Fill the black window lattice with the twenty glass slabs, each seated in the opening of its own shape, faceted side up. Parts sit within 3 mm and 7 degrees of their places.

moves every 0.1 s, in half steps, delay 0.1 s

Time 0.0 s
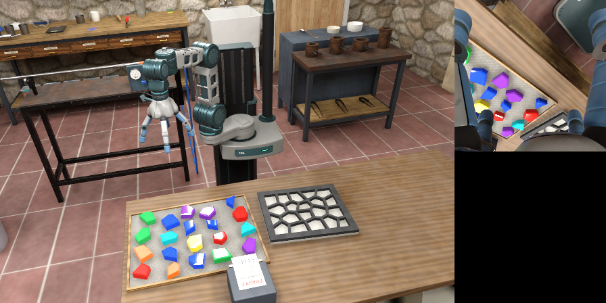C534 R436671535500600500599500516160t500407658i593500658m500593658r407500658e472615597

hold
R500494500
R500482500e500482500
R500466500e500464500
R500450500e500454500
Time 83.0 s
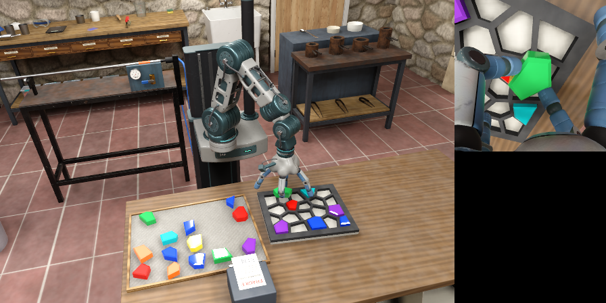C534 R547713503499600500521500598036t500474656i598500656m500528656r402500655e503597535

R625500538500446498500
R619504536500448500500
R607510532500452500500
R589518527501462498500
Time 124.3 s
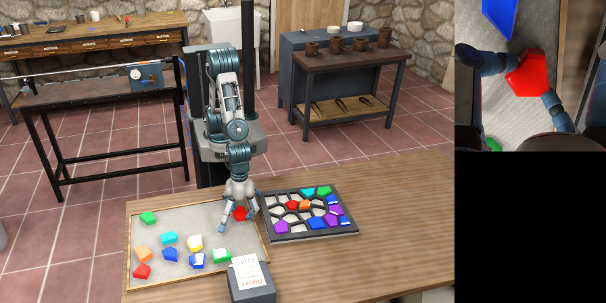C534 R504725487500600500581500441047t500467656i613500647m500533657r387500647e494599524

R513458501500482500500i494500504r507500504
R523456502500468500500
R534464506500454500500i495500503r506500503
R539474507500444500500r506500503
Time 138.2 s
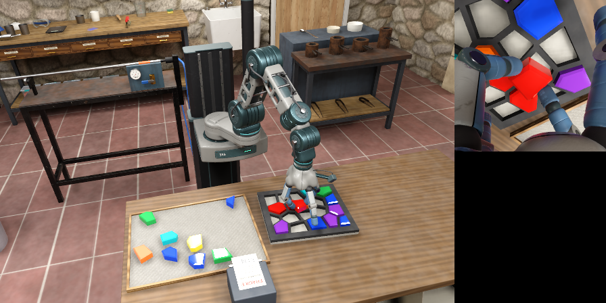C534 R557712482500600500406500467033t500474656i598500656m500526657r402500656e527602531

R526540512
R509532504
R502520500
hold
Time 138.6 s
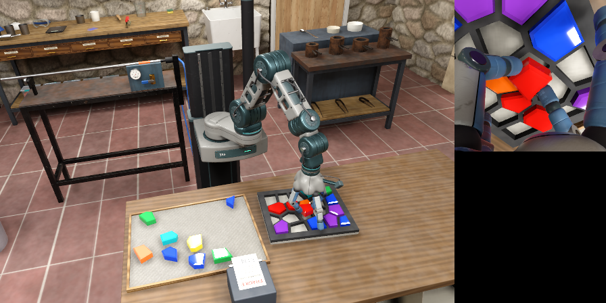C534 R562720484500600500405499470033t500474656i598500656m500526657r402500656e534605529

hold
hold
R500500500
R500502500500502500500
R500504500
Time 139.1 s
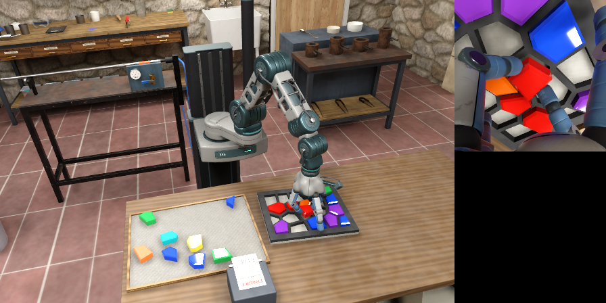C534 R562720484500600500405500469033t500474656i598500656m500526657r402500656e534606529

R500506500
R500508500
R500508500
R500508500
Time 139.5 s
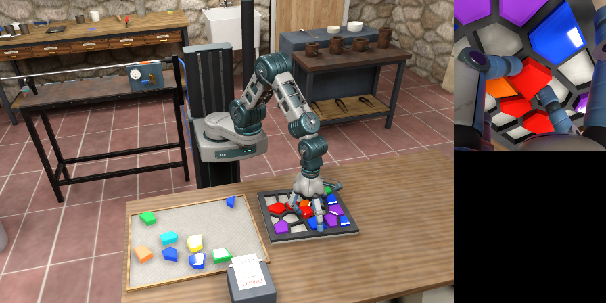C534 R562722484500600500405500470033t500474656i598500656m500526657r402500656e534606528

R500508500
R500508500
hold
hold
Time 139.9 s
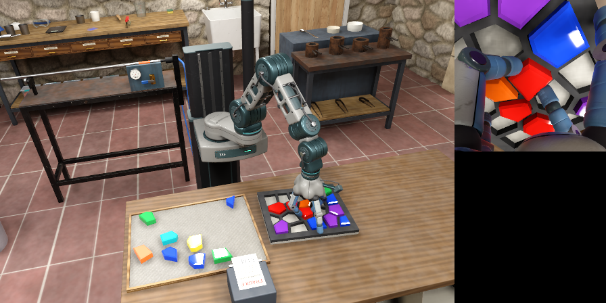C534 R562723484500600500405500470033t500474656i598500656m500526657r402500656e535607527

hold
Rt500509496m500483492
Rt500501500m500500501
Rt500498500m500502500
Rt500496500m500504500
hold
Rt500499500
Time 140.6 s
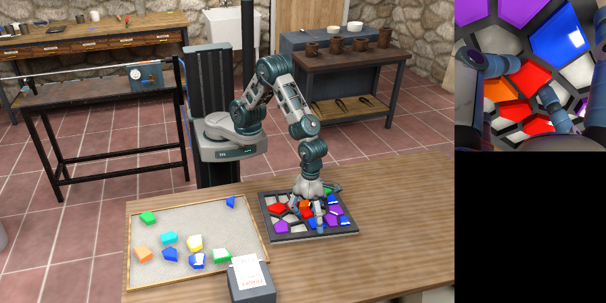C534 R562724484500600500405500470039t500470657i598500656m500529657r402500656e535607527

Rt500499500i511500494m500503500r489500494
Ri515500491r482500489
R500494500t500498501i515500491r482500488
R500484500i514500490r484500488
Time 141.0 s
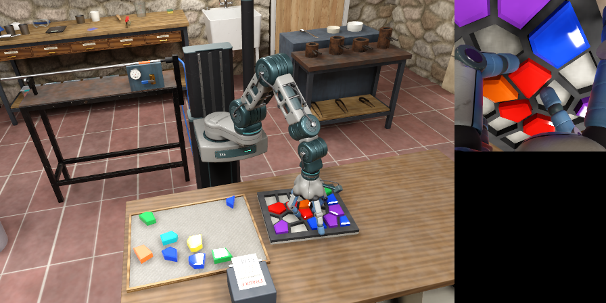C534 R562724484500600500405500470044t500469657i608500650m500532657r391500650e535607527

R500474500i512500491r489500491
R500468500i510500492
R500472500
Rr498500498
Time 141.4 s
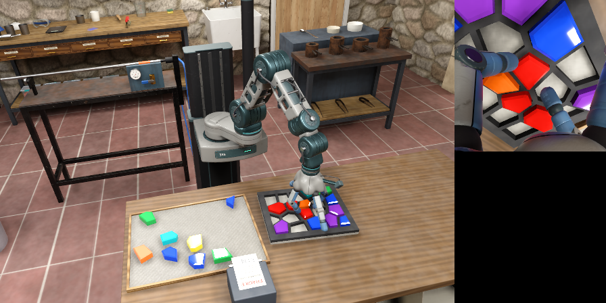C534 R562718484500600499405500470046t500467658i622500640m500532657r378500640e533605529

hold
Ri501500499
hold
R498498500t500495500m500505500
R489488497
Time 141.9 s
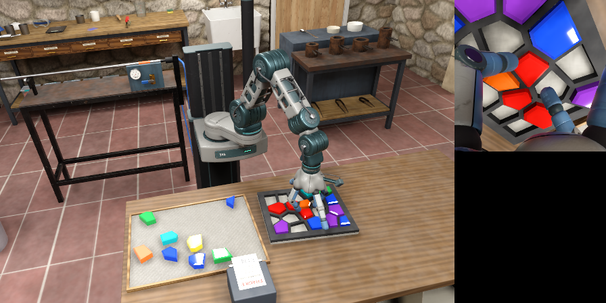C534 R562717484500600500405500470046t500467658i624500639m500532657r376500638e533605530

R476476494
R451472488500496500500
R427476480502494500500
R404484471502492500500
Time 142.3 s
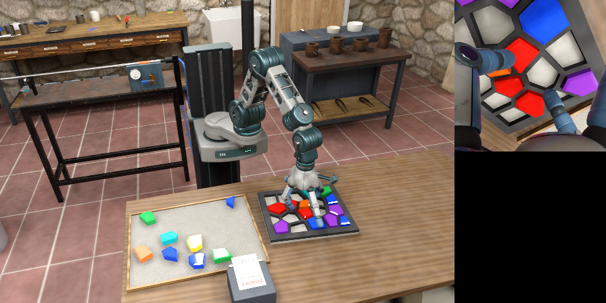C534 R555713482500600499405500469055t500463658i624500638m500537657r376500638e529603532

R387492469500490500500
R380496467500490500500
R378498467500490500500
R378500467500490502500
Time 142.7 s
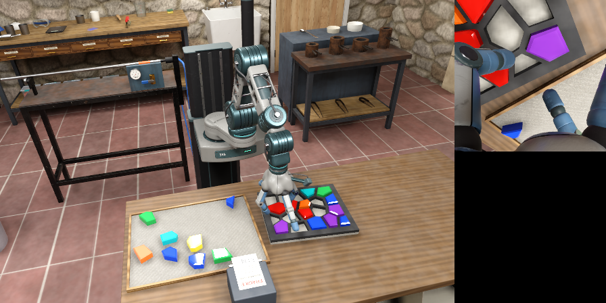C534 R532711476501600500408500462056t500463658i624500638m500537657r376500638e516600530

R378500467500490502500
R378500467500490502500
R378500465500490500500
R378500465500490500500
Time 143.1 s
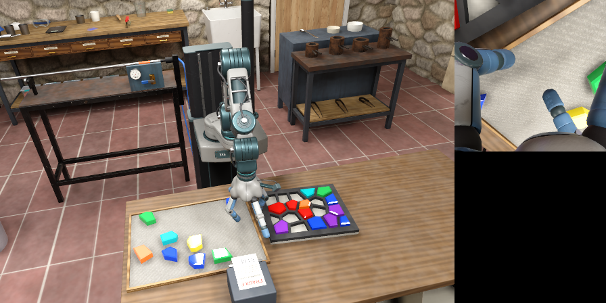C534 R506711469500600500411500455056t500463658i624500638m500537657r376500638e503600525

R378500467500490500500
R378500467500490500500
R380500465500490500500
R380500467500490502500
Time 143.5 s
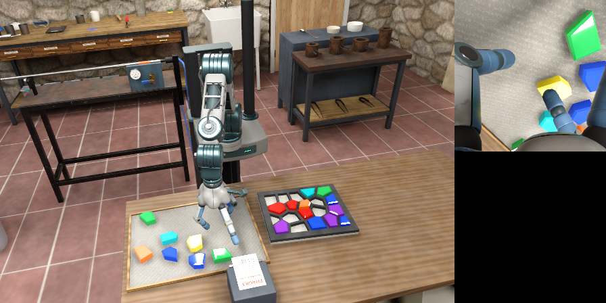C534 R480711462501600500415501448056t500463658i624500638m500537657r376500638e490601519

R378500467499490502500
R378500467498490500500
R378500465498490500500
R380502467500490500500
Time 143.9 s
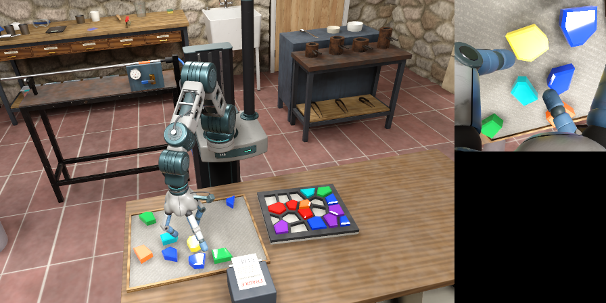C534 R455711454501600500419501441056t500463658i624500638m500537657r376500638e475605512

R384504468500490502500
R394512471499492502500
R409520476498492500500
R431526480498494500500
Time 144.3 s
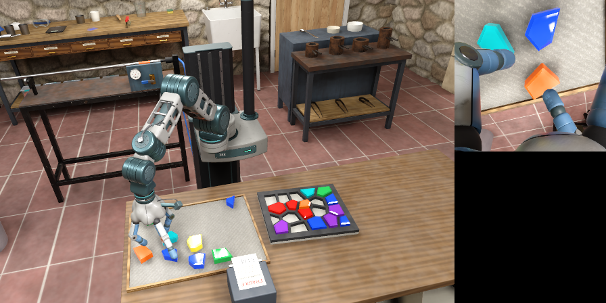C534 R431713448500600500423500436056t500463658i624500638m500537657r376500638e460613506

R449530486
R471528491498498500500
R486522495
R498512499
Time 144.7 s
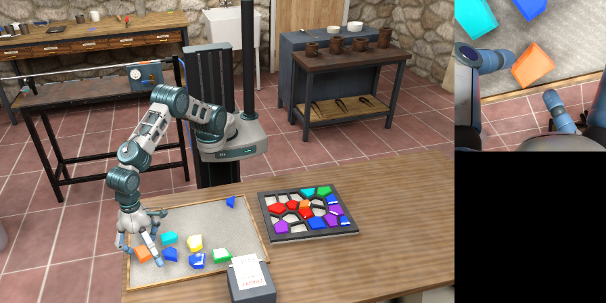C534 R422719445501600500425501434056t500463658i624500638m500537657r376500638e451619502

hold
hold
R500500500
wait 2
R500514500t500505500m500496500
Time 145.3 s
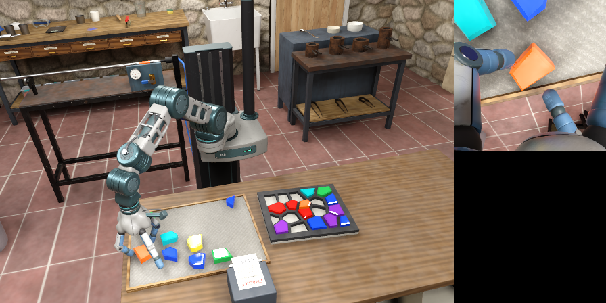C534 R422720445500600500425500434056t500463658i624500638m500537657r376500638e451620502

R500528500
R500530500t500505500m500496500
R500522500t500505500m500496500
R500512500t500505500m500496500
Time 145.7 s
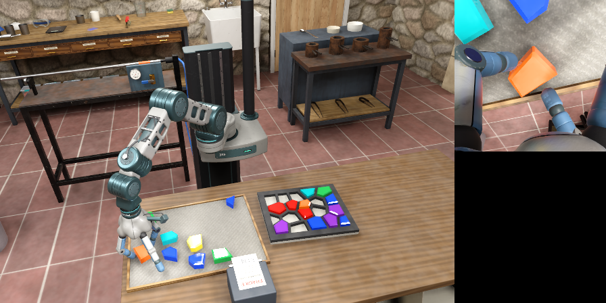C534 R422724445500600500425500434048t500467658i624500638m500534657r376500638e450622500

Rt500505500m500496500
Rt500505500m500496500
Rt500500499m500496500
Rm500499500
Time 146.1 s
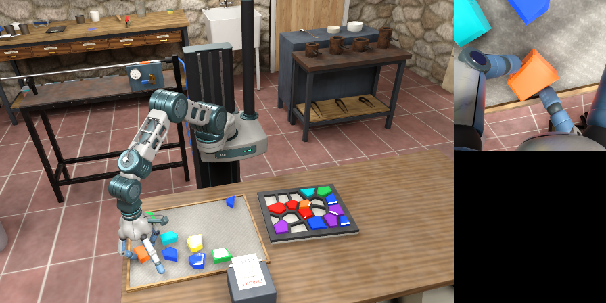C534 R422726445500600500425500434037t500473658i624500638m500529657r376500638e450623500

Rt500508497i499500501m500489496r502500502
Rt500517493i496500504m500478489r504500504
R500500502t500522490i493500506m500470483r507500506
Ri493500506r507500505
Ri493500506m500470484r507500505
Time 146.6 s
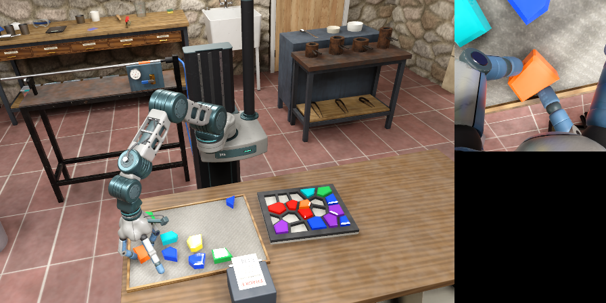C534 R422726445500600500425500434033t500475656i621500641m500527657r380500641e450623500

R500492500i493500505r507500505
R500482500i493500505r507500505
R509466502500498502500i494500504r507500505
R524452504500494502500i493500504r507500505
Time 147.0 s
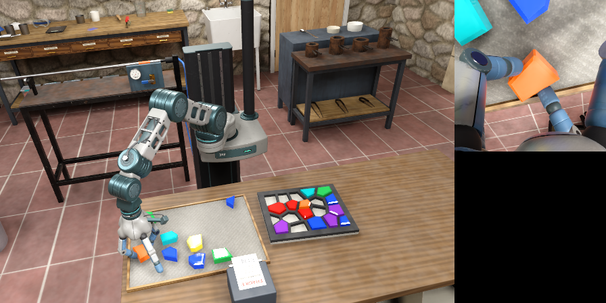C534 R422724445500600500425500434033t500475656i612500648m500527657r388500647e450622501

R553448507500488500500i494500504r507500504
R582454514502482500500i494500503r508500504
R606470520502476500500i495500503r506500503
R619484521500472500500r506500503
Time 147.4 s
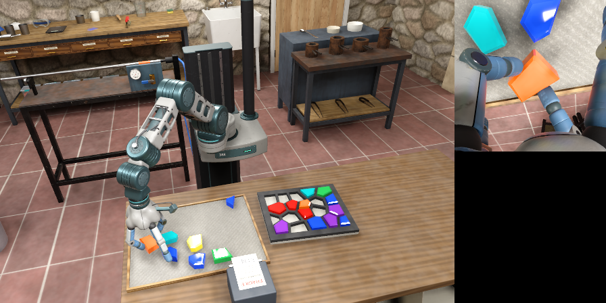C534 R429716446500600499429500429033t500475656i606500652m500527657r395500652e458614505

R621494521500470500500i496500502
R621496521502472500500
R623498522502472500500
R623500522502472500500
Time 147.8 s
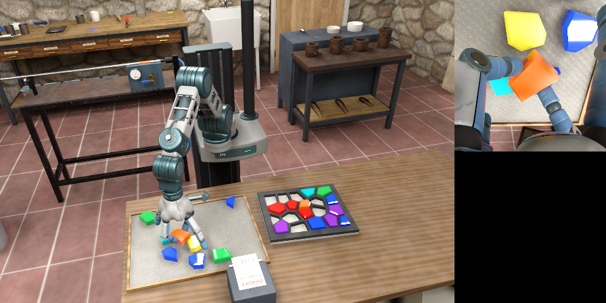C534 R457712451499600500447499415033t500475656i600500655m500527657r402500655e473607510

R623500522502472500500i498500501
R621498523500472498500
R621498523500470498500
R621500523500470500500
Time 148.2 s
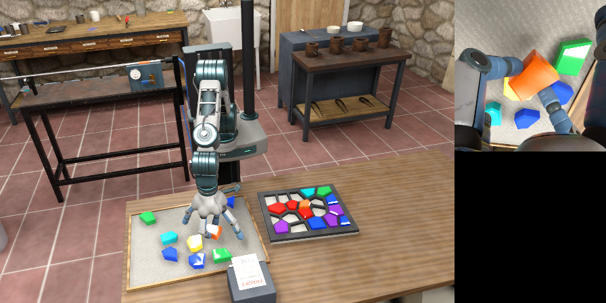C534 R483712456500600500466500406033t500475656i599500656m500527657r402500656e487604514

R623500522502472500500
R623500522502472500500
R621498523502472500500
R621498521500472498500
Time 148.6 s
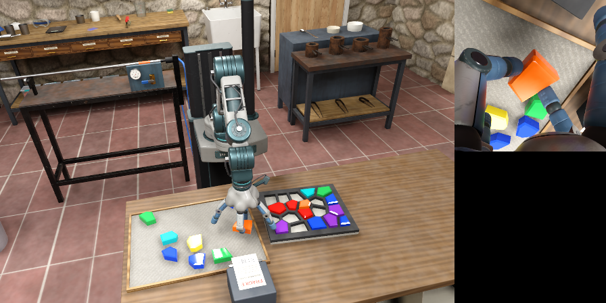C534 R509713461500600500486500401033t500475656i598500656m500527657r402500656e500603517

R623500520500472498500
R621502521500472500500
R613506521500472500500
R600510518500476498500
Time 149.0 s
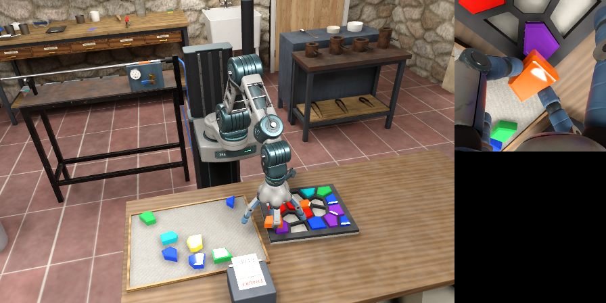C534 R534713465500600500507500400033t500475656i598500656m500527657r402500656e513604519

R578516513500482498500
R556526510500486500500
R535530508
R515526502500496498500
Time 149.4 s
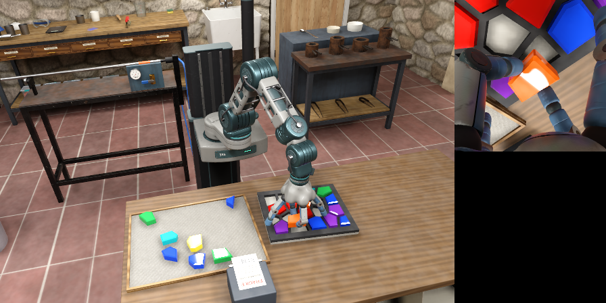C534 R550716468500600500520500402033t500475656i598500656m500527657r402500656e523607518

R502516500
hold
hold
hold
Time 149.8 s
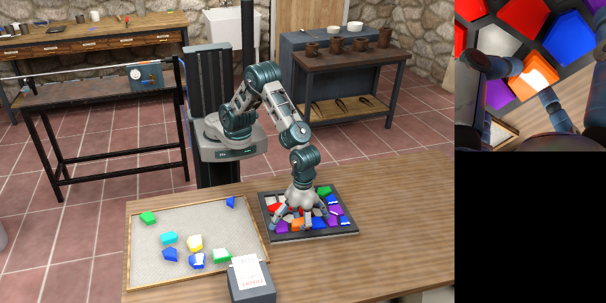C534 R554721469500600500523500403033t500475656i598500656m500527657r402500656e525609516

Rt500518492i509500495m500471484r488500493
Ri512500493
Ri512500493r488500493
Ri511500493r488500492
